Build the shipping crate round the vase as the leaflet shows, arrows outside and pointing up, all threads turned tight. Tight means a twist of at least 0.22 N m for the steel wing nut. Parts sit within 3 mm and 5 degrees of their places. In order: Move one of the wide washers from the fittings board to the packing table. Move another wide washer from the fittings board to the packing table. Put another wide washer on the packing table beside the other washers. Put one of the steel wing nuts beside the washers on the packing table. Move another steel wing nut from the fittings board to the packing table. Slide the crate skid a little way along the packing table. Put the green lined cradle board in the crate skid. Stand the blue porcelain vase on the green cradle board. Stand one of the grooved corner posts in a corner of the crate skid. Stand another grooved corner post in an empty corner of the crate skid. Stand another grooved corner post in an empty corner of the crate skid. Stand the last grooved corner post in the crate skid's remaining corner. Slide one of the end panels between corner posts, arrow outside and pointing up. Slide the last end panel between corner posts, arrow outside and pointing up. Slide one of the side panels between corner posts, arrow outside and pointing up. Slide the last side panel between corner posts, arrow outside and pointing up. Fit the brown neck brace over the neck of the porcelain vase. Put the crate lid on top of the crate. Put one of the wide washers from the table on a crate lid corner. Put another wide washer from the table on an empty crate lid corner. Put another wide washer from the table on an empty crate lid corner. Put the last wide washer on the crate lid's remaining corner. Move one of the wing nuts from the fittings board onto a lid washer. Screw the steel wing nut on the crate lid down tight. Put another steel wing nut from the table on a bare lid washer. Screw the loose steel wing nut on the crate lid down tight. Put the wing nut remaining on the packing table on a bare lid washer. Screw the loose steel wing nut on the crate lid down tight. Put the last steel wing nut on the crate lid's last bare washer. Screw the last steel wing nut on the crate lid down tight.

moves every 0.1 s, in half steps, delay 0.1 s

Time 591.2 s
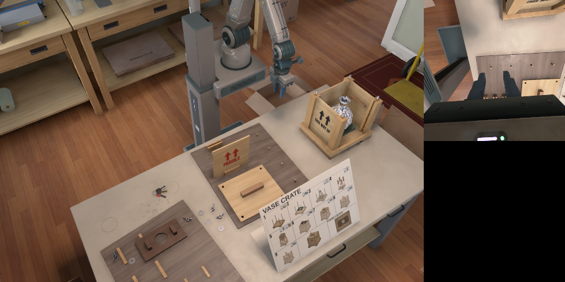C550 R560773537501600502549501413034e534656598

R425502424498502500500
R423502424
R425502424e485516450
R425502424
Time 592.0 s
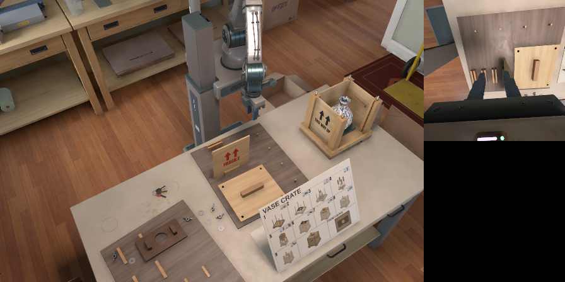C550 R530774507500600501547501412034e529663580

R423502423
R425502424
R428502427498502500500
R434502434
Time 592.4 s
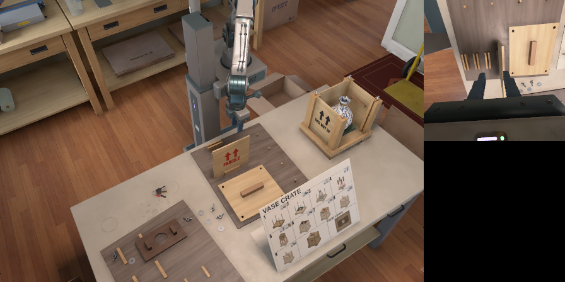C550 R514774491500600501547501412034e524670568

R450500451
R472500470
R488500486
hold
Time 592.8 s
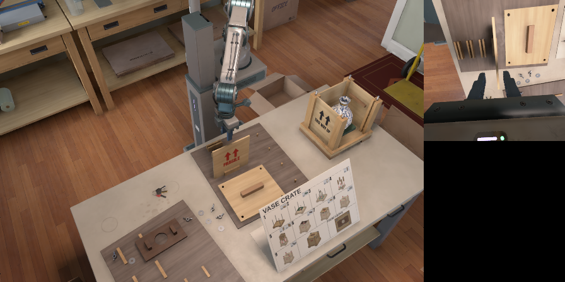C550 R504775481500600500547500412034e520676559

hold
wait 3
R502500501
hold
hold
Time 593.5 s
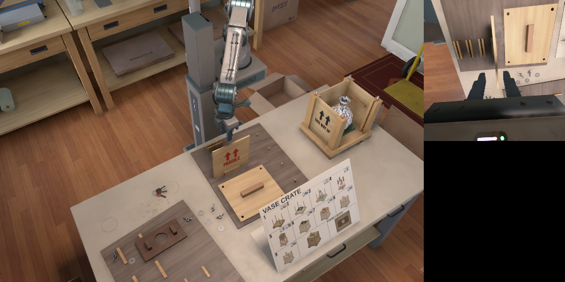C550 R504775481500600500547500412034e520676559

hold
R500512498
R500528498
R499552496
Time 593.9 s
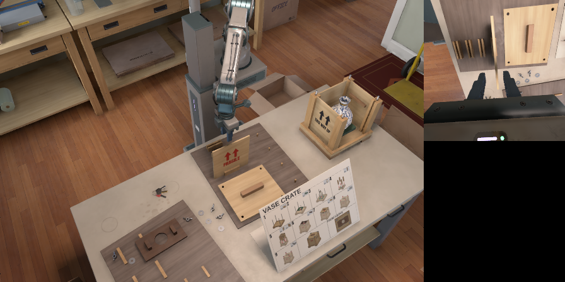C550 R504776481500600500547500412034e520677559

R499566494
R499570496
R500562498
R498556500
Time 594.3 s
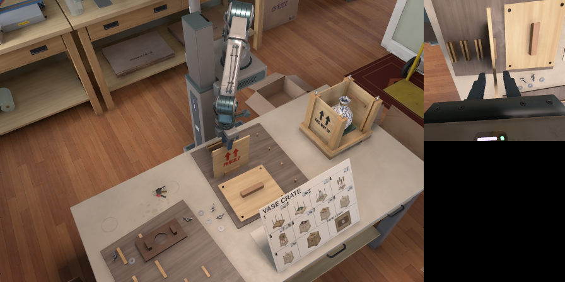C550 R504790480500600500546500411034e520682554

R498550500
R500538500
R502524500
hold
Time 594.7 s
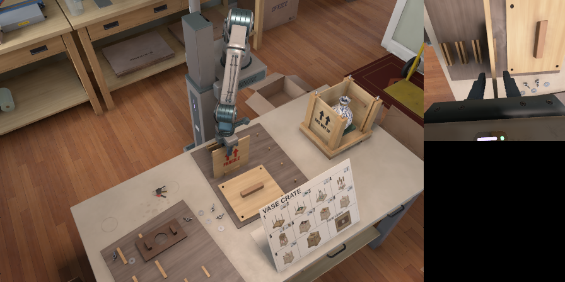C550 R504799480500600500546500411034e519686550

R500502500
R500500502500500500466
hold
hold
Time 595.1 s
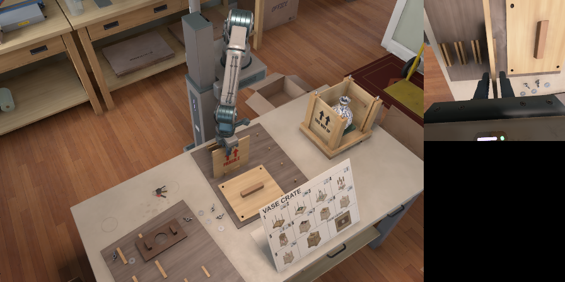C550 R504800481500600500546500411005e519687549

hold
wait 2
R500488498
R500472498
R500444500
